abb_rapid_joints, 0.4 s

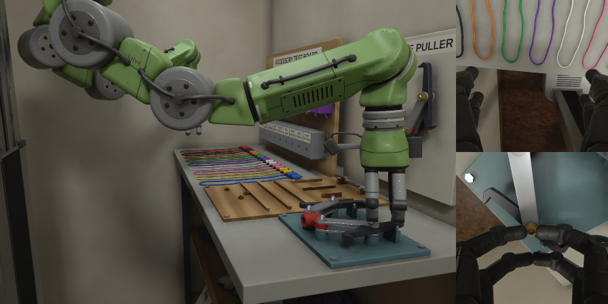R joints 22 18 26 63 133 129 60, 557 -399 46, 6 -5 -100, 62 78 0, 8, tips 18 -12 130, 18 12 130, -18 6 130, -18 -6 130. L joints 27 -34 82 66 65 -154 128, 393 355 119, 0 0 -100, 0 -100 0, 126, tips 18 74 147, 18 -74 147, -18 -74 147, -18 74 147. Torso joints 780. Base. Camera 153 -828 259, 30 94 -18, 95 -31 -1
T_ROB_R: MoveAbsJ [22.4,18.0,26.1,62.7,132.6,128.8,59.8], vmax, fine, tool0;
T_ROB_R: g_MoveTo 7.7;
T_ROB_R: Set_thumb [18.5,-12.0,130.0];
T_ROB_R: Set_index [18.4,11.7,130.0];
T_ROB_R: Set_middle [-18.4,6.3,129.6];
T_ROB_R: Set_ring [-18.4,-6.0,129.6];
T_ROB_L: MoveAbsJ [26.8,-33.7,82.5,66.2,64.9,-153.7,128.1], vmax, fine, tool0;
T_ROB_L: g_MoveTo 126.1;
T_ROB_L: Set_thumb [18.4,74.0,146.6];
T_ROB_L: Set_index [18.4,-74.1,146.5];
T_ROB_L: Set_middle [-18.4,-74.1,146.5];
T_ROB_L: Set_ring [-18.4,74.1,146.5];
Set_torso [780.3];
Set_base [0.0,0.0,0.0];

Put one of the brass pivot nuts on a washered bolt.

T_ROB_R: MoveAbsJ [21.9,20.6,20.8,65.9,125.2,134.7,112.0], vmax, fine, tool0;
T_ROB_R: g_MoveTo 0.0;
T_ROB_R: Set_thumb [18.5,-9.7,128.7];
T_ROB_R: Set_index [18.4,6.7,127.7];
T_ROB_R: Set_middle [-18.4,3.0,127.9];
T_ROB_R: Set_ring [-18.4,-2.0,127.6];
T_ROB_L: MoveAbsJ [26.8,-33.7,82.5,66.1,64.9,-153.7,128.1], vmax, fine, tool0;
